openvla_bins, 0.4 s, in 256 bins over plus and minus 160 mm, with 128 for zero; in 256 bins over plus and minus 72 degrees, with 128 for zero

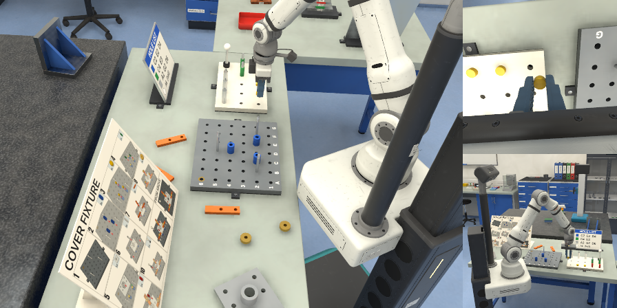R 96 -210 1468, -5 71 70, -2 70 -71, 17. Base. Camera 1816, 4 -71 -70

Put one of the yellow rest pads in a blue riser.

123 160 46 128 128 128 21 128 128 128
